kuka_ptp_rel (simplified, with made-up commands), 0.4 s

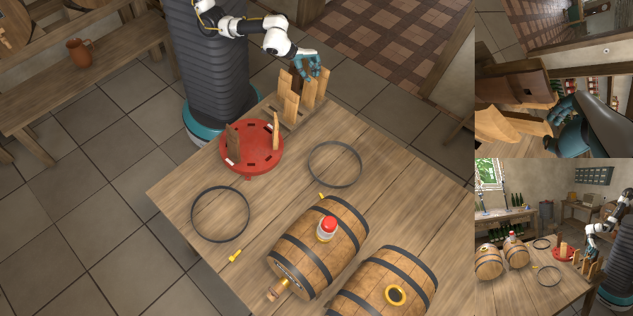R joints 25 9 87 37 -69 -87, 613 -231 958, 59 -18 -79, 28 96 0, 23, tips 15 28 124, 24 65 126, 6 66 126, -10 40 66, -21 39 60. Torso joints 454. Base. Camera 874 -1169 1909, -30 43 -85, 87 50 -5

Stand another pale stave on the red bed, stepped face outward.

PTP_REL {A1 -0.48, A2 -0.19, A3 -1.99, A4 0.42, A5 2.00, A6 -1.57}
GRIP(7.0)
SET_thumb({thumb_x 0.1, thumb_y 3.5, thumb_z 0.0})
SET_index({index_x 0.1, index_y -5.8, index_z 0.1})
SET_middle({middle_x 0.0, middle_y -4.9, middle_z 0.1})
